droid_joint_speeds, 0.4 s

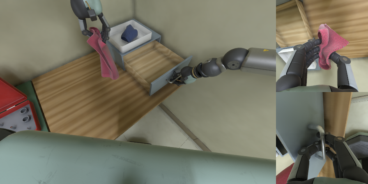R joints 106 54 -124 116 -35 -7 -79, 566 -170 65, 38 39 -84, -59 -59 -55, 0, tips 0 0 142, 23 -5 142, 0 11 147, -23 -6 143. L joints 145 33 -126 101 -75 41 89, 527 210 329, 7 -6 -100, -48 88 -9, 7, tips 0 13 145, 23 -10 147, 0 -12 146, -23 -11 147. Torso joints 674. Base. Camera 124 8 586, 52 6 -85, 11 -99 0

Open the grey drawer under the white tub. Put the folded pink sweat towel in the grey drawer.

[0.01, 0.03, 0.00, 0.03, 0.00, -0.02, -0.01, 1.00, 0.000, 0.000, 0.000, 0.000, 0.000, 0.000, 0.000, 0.000, 0.000, 0.000, -0.002, -0.002, -0.01, -0.05, 0.01, -0.06, -0.01, 0.03, 0.05, 1.00, 0.000, 0.000, 0.000, 0.000, 0.000, 0.000, 0.000, 0.000, 0.000, 0.000, 0.000, 0.000, -0.001, 0.000, 0.000, 0.000]
